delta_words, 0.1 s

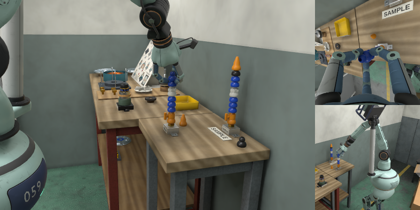R 54 169 894, 24 83 50, -36 56 -75, 22, tips 0 -20 146, 15 5 144, -20 7 144. Base. Camera 1162, 0 28 96, 100 -1 0

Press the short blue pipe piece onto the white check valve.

R down 13 away 2 tipnear 1 tipleft 1 open 3t500534478i462482467m539481470 B500500500
